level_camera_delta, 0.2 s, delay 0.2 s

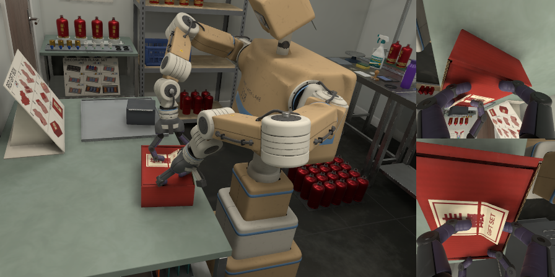R -59 609 960, 13 97 -18, 97 -9 22, 41, tips 0 -31 127, 0 26 129. L -51 608 854, -37 84 39, -73 -1 -68, 45, tips 0 30 130, 0 -32 130. Base. Camera 685, 5 47 88, 100 -10 0

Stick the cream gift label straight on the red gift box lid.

R507495502499500504505t500499503i500504501 L501505499500500499504t500504502i500499500 B500500500
